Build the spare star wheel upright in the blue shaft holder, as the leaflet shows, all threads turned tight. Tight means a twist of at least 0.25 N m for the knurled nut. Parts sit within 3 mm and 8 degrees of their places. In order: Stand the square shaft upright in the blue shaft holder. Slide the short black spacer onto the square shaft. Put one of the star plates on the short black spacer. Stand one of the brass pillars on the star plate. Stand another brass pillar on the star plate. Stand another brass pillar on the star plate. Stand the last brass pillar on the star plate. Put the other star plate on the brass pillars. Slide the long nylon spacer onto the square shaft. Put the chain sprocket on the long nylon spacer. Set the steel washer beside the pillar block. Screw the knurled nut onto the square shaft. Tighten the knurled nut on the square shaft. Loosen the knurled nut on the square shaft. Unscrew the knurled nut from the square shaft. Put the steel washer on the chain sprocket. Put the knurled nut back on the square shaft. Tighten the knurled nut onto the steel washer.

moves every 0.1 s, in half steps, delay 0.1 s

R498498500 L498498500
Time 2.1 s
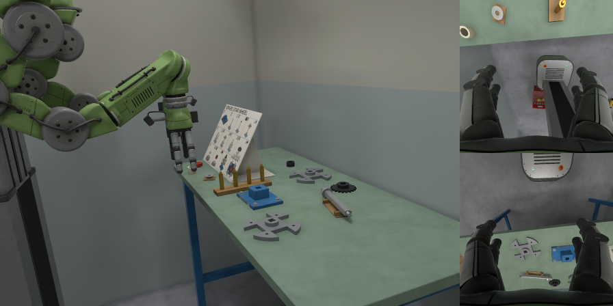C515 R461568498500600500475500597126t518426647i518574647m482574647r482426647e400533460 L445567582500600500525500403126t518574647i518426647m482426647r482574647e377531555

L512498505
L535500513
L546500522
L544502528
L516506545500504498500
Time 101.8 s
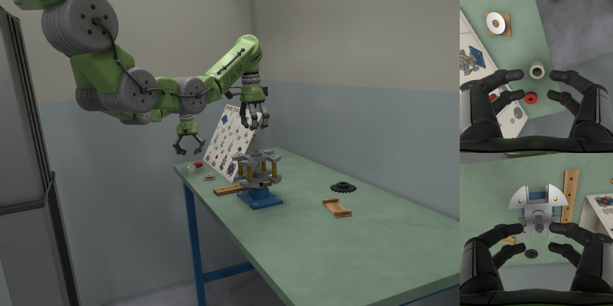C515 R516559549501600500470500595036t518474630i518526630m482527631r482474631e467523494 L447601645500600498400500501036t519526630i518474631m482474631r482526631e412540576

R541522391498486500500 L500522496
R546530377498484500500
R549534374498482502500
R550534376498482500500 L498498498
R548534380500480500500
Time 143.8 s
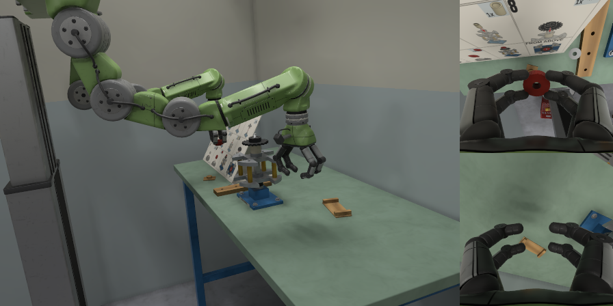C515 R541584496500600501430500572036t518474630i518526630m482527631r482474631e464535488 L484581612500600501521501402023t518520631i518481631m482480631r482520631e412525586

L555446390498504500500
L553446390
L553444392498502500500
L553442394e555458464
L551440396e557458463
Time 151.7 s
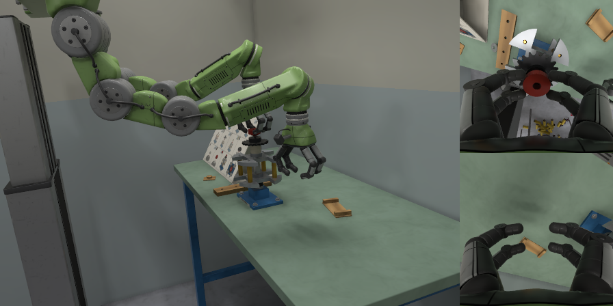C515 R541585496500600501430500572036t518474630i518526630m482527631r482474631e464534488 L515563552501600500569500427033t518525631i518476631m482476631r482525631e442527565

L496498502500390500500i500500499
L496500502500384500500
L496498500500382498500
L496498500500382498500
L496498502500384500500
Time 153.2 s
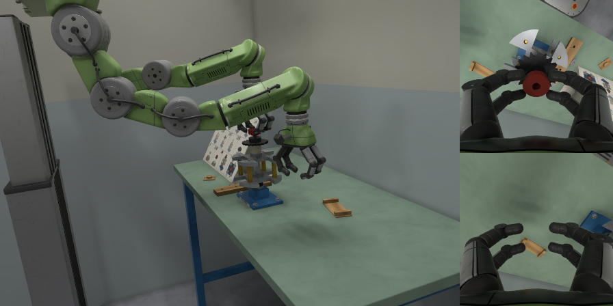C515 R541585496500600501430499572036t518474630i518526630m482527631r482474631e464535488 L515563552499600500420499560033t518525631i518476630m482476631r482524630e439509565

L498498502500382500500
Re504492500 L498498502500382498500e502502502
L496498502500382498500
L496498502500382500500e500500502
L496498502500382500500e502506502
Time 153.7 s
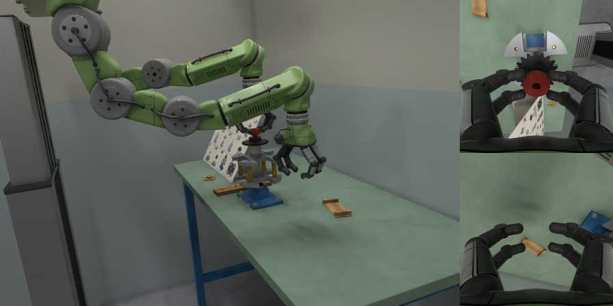C515 R541584496500600501430500572036t518474630i518526630m482527631r482474631e464535488 L515563552499600499411499454033t518525631i518476630m482476631r482524630e439509565

L496498502500382500500e500502502
L496498502500384500500t500499500i500501500m500502500r500499500e498500502
L496500502500384500500t500495500i500505500m500505500r500495500e500500500
L496500502500384500500m500505500e502502500
L498498502500418498500t500496500i500505500m500505500r500495500
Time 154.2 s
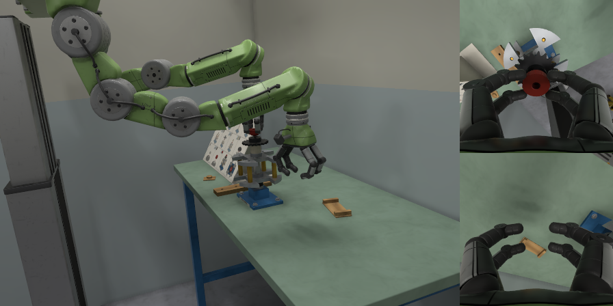C515 R541584496500600501430500572036t518474630i518526630m482527631r482474631e464535488 L515563552500600499502499400026t518521631i518479631m482479631r482521630e438509566

L496498502500466498500t500502500i500499500m500501500r500495500
Lt500501499i500501500m500502499r500499500
L496498502500500500500t500498498i500505498m500505497r500496498
Lt500495498i500509496m500508496r500493496
Lt500496498
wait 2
L498498502500502500500
L498498502500536500500
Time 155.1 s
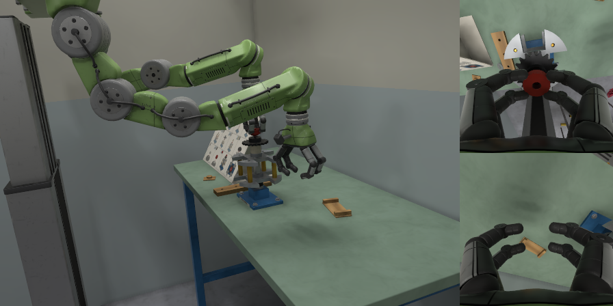C515 R541585496500600501430500572036t518474630i518526630m482527631r482474631e464535488 L515563552501600499517499401026t518522630i518480631m482481630r482519631e438509566

L498498502500582500500
Re504496500 L498498502500610500500e510520499
L498498500500616500500t500495498i500509496m500508496r500491496
L498498500500618500500i500510495m500509496r500490495
L498498500500618500500t500494498i500511495m500510496
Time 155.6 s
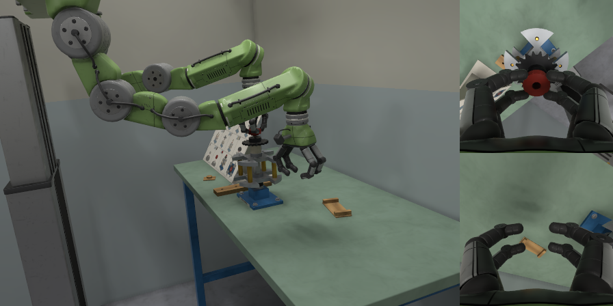C515 R541585496500600501430500572036t518474630i518526630m482527631r482474631e464535488 L515563552500600499437500422026t518521630i518480631m482481630r482519631e439514565

L496498500500618500500t500494497m500510495
L496498500500618500500
L496498500500618500500
L496498500500618502500
L496498500500618502500
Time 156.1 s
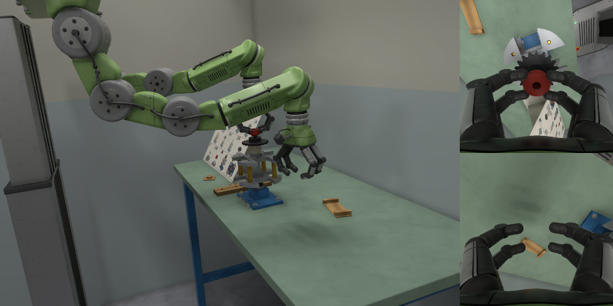C515 R541585496500600501430500572036t518474630i518526630m482527631r482474631e464535488 L515563552499600500403499523025t518521630i518480631m482481630r482519631e441517565

L494498500500616500500
L494498500500616500500
L494498500500618500500
L496498502500618500500
L496498502500616500500
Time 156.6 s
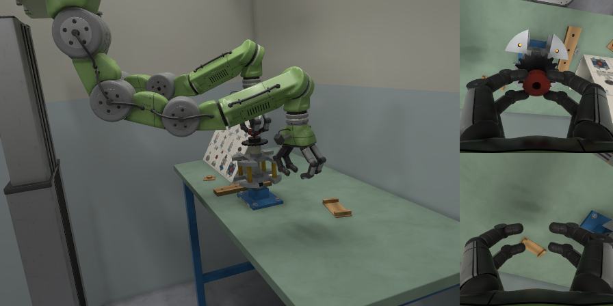C515 R541585496500600501430500572036t518474630i518526630m482527631r482474631e464535488 L515563552499600501478499598025t518521630i518480631m482481630r482519631e441522565

L496498502500616500500e504504500
L494498502500618500500
L494498502500618500500e504502500
L494498502500616500500
L496498502500616500500e504500502
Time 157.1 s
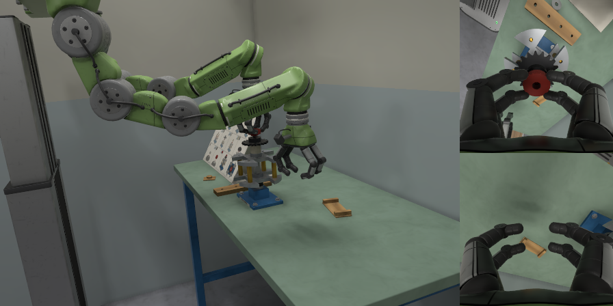C515 R541585496500600501430499572036t518474630i518526630m482527631r482474631e464534488 L515563552500600501571499571025t518522630i518480631m482481630r482519631e441523565

Re504498500 L496498502500618500500e500496502
L496498504500618500500
Re504502500 L496498504500616500500i500510495m500509496r500491495e502502502
L496498504500618500500t500498499i500505498m500504498r500496498
L496498502500616500500t500501500i500499500m500499500r500500501
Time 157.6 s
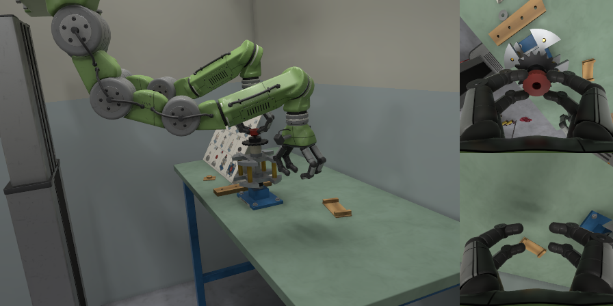C515 R541584495500600501430500572036t518474630i518526630m482527631r482474631e464534488 L515563552501600501591500458025t518522630i518480631m482481630r482519631e441524565

L496498502500582500500r500501500
L496498502500534500500t500502500i500498500m500498500r500502500
Lt500503500i500497500m500497500r500503500
Lt500503500m500497500
Lr500502500
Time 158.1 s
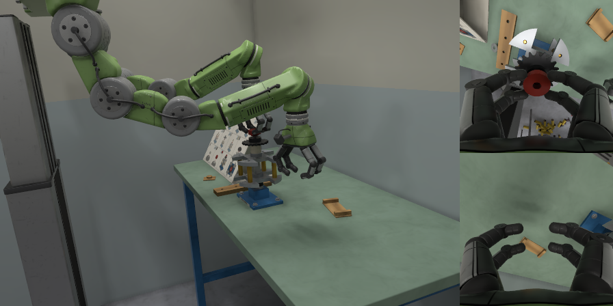C515 R541584496500600501430500572036t518474630i518526630m482527631r482474631e464534488 L514563552501600500561500421031t518524630i518478631m482479631r482522631e442525565

L498498502498464500500t500499500m500498500r500502500
L496498502498416500500
L496498502500390500500
L496498502502384500500m500499500
L496498502500384500500
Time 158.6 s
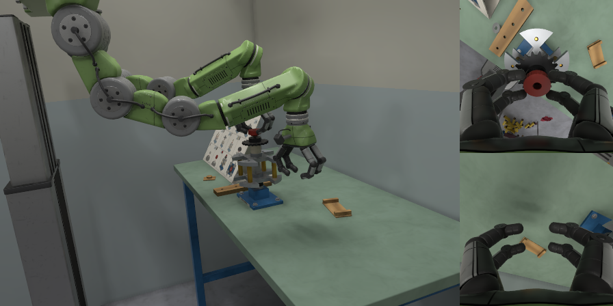C515 R541585496500600501430499572036t518474630i518526630m482527631r482474631e464534488 L515563552501600500596500472032t518524630i518476631m482477631r482524631e441522565

L496498500500382500500
L496496500500382500500
L496498500500382500500e504488500
L498498502500384500500
L498498502500384500500
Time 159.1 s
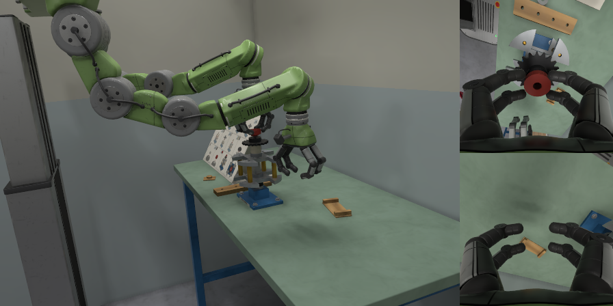C515 R541585496500600501430500572036t518474630i518526630m482527631r482474631e464535488 L514563552500600501567500574032t518524630i518476631m482476631r482524631e440518565

L498498502500382500500
L496498500500384500500
L496498500500384500500
L496498502500382500500
L498498502500382500500
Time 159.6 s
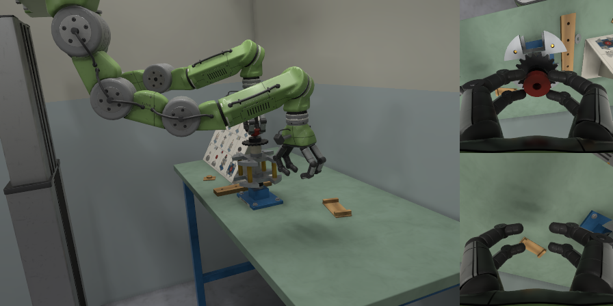C515 R541584496500600501430500572036t518474630i518526630m482527631r482474631e464535488 L514563552499600500474499597032t518524630i518476631m482476631r482524631e439512565

L498498502500384500500e500490502
L498498502500382498500e502500502
L498498502500382498500e502502502
L496498502500382500500e502502500
L496500502500384500500e504500502
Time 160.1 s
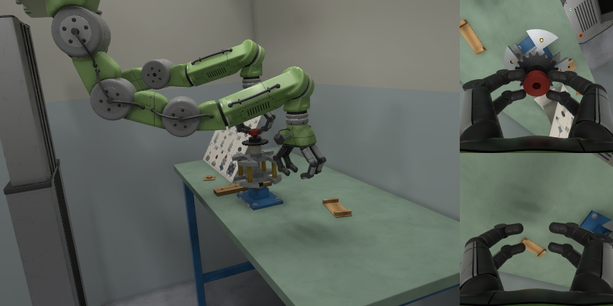C515 R541584496500600501430499572036t518474630i518526630m482527631r482474631e464535488 L515563552500600500402500518032t518524630i518476631m482476631r482524631e439509565

L496498504500384500500e504502502
L496498504500384500500e502500502
L496500502500382500500e502500500
L498498502500382500500t500499501i500501500m500501500r500498500e502502500
L496498502500382500500t500495501i500505500m500505500r500494500
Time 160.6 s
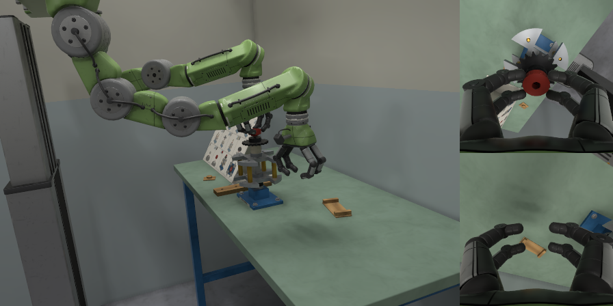C515 R541584496500600501430500572036t518474630i518526630m482527631r482474631e464535488 L515563552500600499449499414031t518524630i518476631m482476631r482524631e439510566

L496498502500384500500e500494502
Re502492500 L496498500500418498500t500496500i500505500m500505500r500494500e502508500
L496498502500466498500t500501499i500501499m500501500r500499499
L496498502500492500500t500498497i500505497m500504497r500496497
Lt500496497i500509496m500508496r500492496
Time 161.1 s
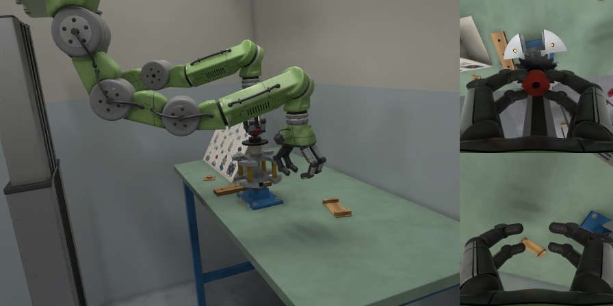C515 R541585496500600501430499572036t518474630i518526630m482527631r482474631e464534488 L515563552501600499517499402026t518522631i518479631m482480631r482520631e438510566

Li500508497m500507497
hold
hold
Li500508496
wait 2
L498498502500516500500t500495498i500509496m500508497r500491496
L498498502500560500500t500494497i500511495m500509496r500490495
L498498502500600500500t500495498i500508496m500507497r500492496
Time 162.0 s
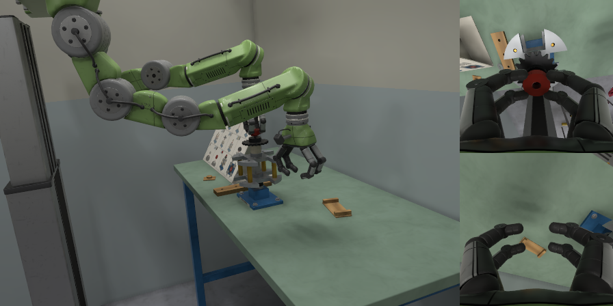C515 R541584496500600501430500572036t518474630i518526630m482527631r482474631e464534488 L515563552500600500507500400026t518522631i518480631m482481630r482520631e439510566

Re504496500 L498498502500616500500i500509496r500491496e508524501
L498498500498618500500t500494497i500510495m500508496r500490495
L498498500498618500500i500511495m500509496r500489495
L496498500500616500500
L496498500500616500500
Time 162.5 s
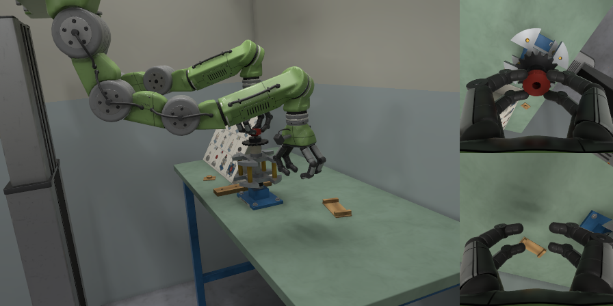C515 R541584496500600501430500572036t518474630i518526630m482527631r482474631e464534488 L515563552500600499421499439026t518522631i518480631m482481630r482520631e440515565

L496498500500618500500
L496498500500618500500
L496498500500618500500
L494498500498618500500
L494498500500616500500
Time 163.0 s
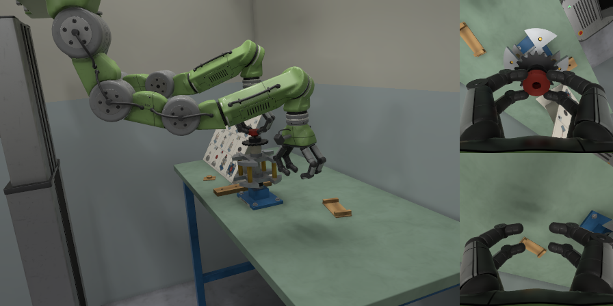C515 R541585496500600501430500572036t518474630i518526630m482527631r482474631e464534488 L515563552499600500416500554026t518522631i518480631m482481630r482520631e441520565

L496498500500616500500
L496498500500618500500
L496498502500618500500
L494498502500618500500
L494498502500618500500e504500500
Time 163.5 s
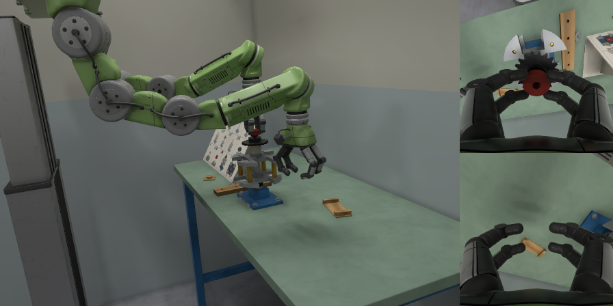C515 R541585496500600501430500572036t518474630i518526630m482527631r482474631e464534488 L515563552500600500511500599026t518522631i518480631m482481630r482520631e442524565

L494498502500616500500
Re504498500 L494498502500616500500e502498500
L496498502500618500500
L496498502500618500500
L496498504500616500500
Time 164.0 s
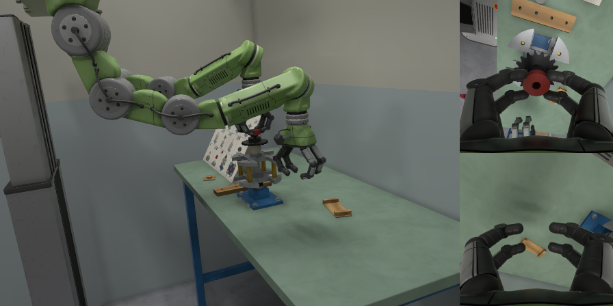C515 R541585496500600501430500572036t518474630i518526630m482527631r482474631e464533488 L515563552500600500594500534026t518522631i518480631m482481630r482520631e442525565

L496498504500616500500
L496498502500618498500t500496498i500508496m500506497r500493496
L496498502500618498500t500499499i500502499m500502499r500498499
L496498504500602500500t500501500i500499500m500499500r500501500
L496498502500558500500t500502500i500498500m500498500r500501500
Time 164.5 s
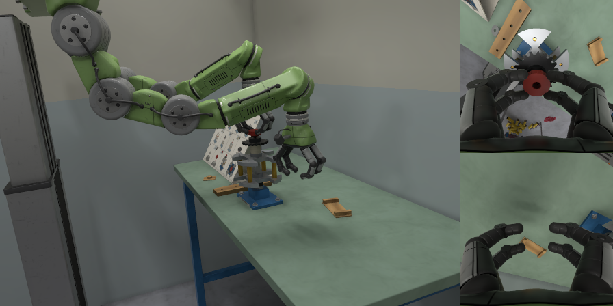C515 R541584496500600501430500572036t518474630i518526630m482527631r482474631e464533488 L515564552501600500579499439026t518522631i518480631m482481630r482520631e442527565

Lt500502500i500497500m500497500r500502500
Lt500503500i500497500m500497500r500503500
Lt500502500
L496498502500486500500t500501500m500498500
L496498502500442500500t500499500
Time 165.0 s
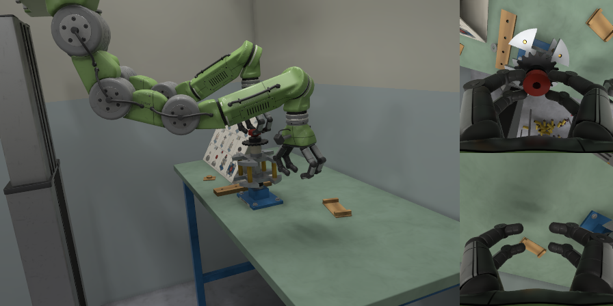C515 R541585496500600501430500572036t518474630i518526630m482527631r482474631e464533488 L515564552501600500562500422033t518525631i518476631m482477630r482524631e442528565

L496498502500400500500
L496498502500384500500
L496496502500382500500
L496496502500384500500
L496498502500384500500
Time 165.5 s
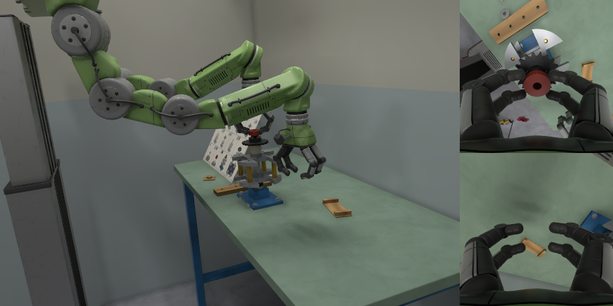C515 R541585496500600501430499572036t518474630i518526630m482527631r482474631e464533488 L514563552500600501600500505032t518524631i518476631m482476630r482524631e441524565

L496498500500382500500
L496498500500382500500
L498498500500384500500
L498498502500384500500
L496498502500384500500
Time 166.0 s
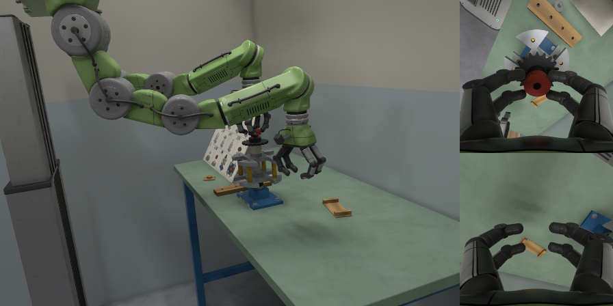C515 R541585496500600501430499572036t518474630i518526630m482527631r482474631e464533488 L515563552499600500539500592032t518524631i518476631m482476630r482524631e440518565

L496498502500382500500
L498498502500384500500
L498498502500384500500
L498498502500382500500
L498498502500382500500
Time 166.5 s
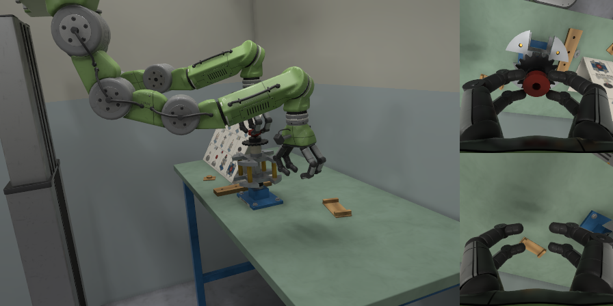C515 R541585496500600501430500572036t518474630i518526630m482527631r482474631e464533488 L515563552499600500435499576032t518524631i518476631m482476630r482524631e439511565

L498498502500382498500e500486502
L496498502500384498500e500500500
L496498502500384500500e502500500
L496498502500384500500e504500500
L496498502500382500500e502500500
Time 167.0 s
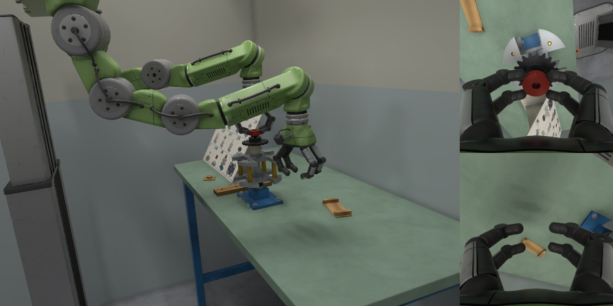C515 R541584496500600501430500572036t518474630i518526630m482527631r482474631e464533488 L515563552499600499403499475032t518524631i518476631m482476630r482524631e439509566

L496500502500382500500e502504500
L498498502500382500500
Re504498500 L496498502500382500500t500496500i500504500m500504500r500496500e502500500
L496496502500382498500t500495500i500506500m500505500r500494500
Re504496500 L496500502500398500500t500495500m500505500e502504500
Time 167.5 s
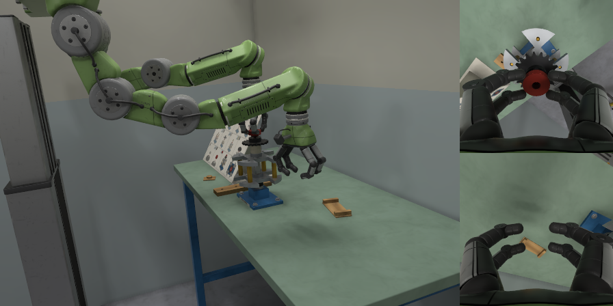C515 R541585496500600501430500572036t518474630i518526630m482527631r482474631e464533488 L514564552500600499480499402029t518522631i518478631m482478630r482522631e438509566

L496498502500442500500t500502499i500501499m500505500r500494499
Lt500501499i500503498m500501499r500498498
Lt500498498i500507497m500505498r500494497
Lt500495498i500509496m500507496r500492496
hold
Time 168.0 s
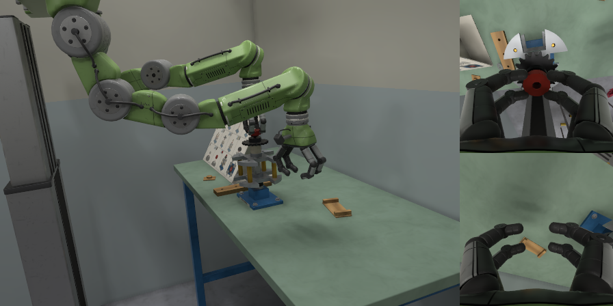C515 R541585496500600501430500572036t518474630i518526630m482527631r482474631e464533488 L515564552500600499517499401026t518522630i518480631m482481630r482520631e438509566

Lr500491496
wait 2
L496498502500514500500
L498498502500558500500
L498498500500600500500
L496498500500616500500i500510496m500507497
L496498500500616500500t500495498i500511495m500509496r500489495
